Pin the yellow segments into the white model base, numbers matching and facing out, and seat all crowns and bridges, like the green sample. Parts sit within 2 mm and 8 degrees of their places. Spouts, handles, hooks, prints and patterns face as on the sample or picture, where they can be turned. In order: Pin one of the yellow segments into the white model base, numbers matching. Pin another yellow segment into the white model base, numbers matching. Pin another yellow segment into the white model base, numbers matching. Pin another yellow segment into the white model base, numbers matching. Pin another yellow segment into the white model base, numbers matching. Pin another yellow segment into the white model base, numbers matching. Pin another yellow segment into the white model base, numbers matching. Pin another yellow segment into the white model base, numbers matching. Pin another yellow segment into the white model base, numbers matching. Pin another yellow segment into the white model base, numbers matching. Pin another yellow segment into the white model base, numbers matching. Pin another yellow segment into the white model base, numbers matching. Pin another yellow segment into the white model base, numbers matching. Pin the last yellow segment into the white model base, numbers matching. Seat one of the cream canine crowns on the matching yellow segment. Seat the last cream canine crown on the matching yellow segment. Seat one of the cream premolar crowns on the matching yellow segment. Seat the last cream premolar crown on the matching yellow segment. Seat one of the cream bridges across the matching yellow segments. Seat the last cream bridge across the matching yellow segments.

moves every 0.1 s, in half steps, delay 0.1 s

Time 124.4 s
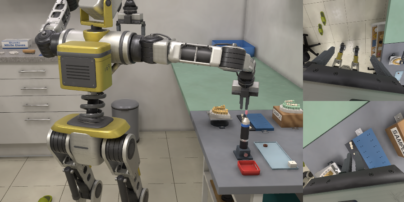C519 R602639637507595530597500477011e568564559 L473571690500600500595500470110e402523685

R500524500
hold
R500504500
hold
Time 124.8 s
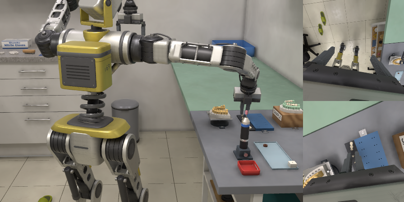C519 R603644637503594534600500490011e568564560 L473571690500600500595500470110e402523685

hold
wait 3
R496508501
R491518502
R494518500
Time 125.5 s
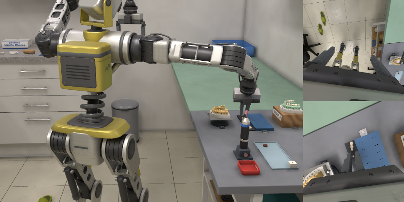C519 R602645637503594534599500490011e569564560 L473571690500600500595500470110e402523685

R498514499
R500510500
R500506500
hold
